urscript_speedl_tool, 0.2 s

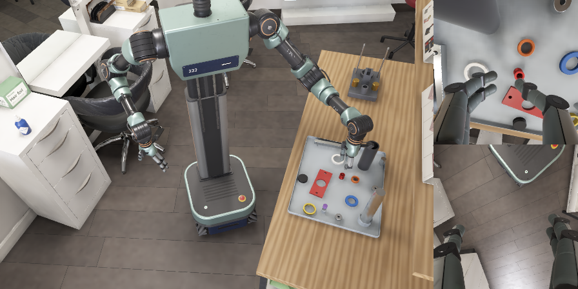R -396 1312 998, 0 100 0, 90 0 -44, 126, tips 0 -75 146, 12 74 147, -12 74 147. L 484 1211 884, 0 100 0, -12 0 -99, 27, tips 0 23 146, 12 -21 147, -12 -22 147. Base. Camera 2129, -5 77 64, 100 6 0

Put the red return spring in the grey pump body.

speedl(in_tool([-0.002, 0.000, 0.001, 0.00, 0.00, 0.00]), a=5) # right
rq_move(0) # right
set_thumb([0.000, 0.000, 0.000]) # right
set_index([0.000, 0.000, 0.000]) # right
set_middle([0.000, 0.000, 0.000]) # right
speedl(in_tool([-0.017, 0.097, 0.053, -0.02, 0.02, -0.45]), a=5) # left
rq_move(201) # left
set_thumb([0.000, 0.000, 0.000]) # left
set_index([0.000, 0.000, 0.000]) # left
set_middle([0.000, 0.000, 0.000]) # left
set_base([0.000, 0.000, 0.00])
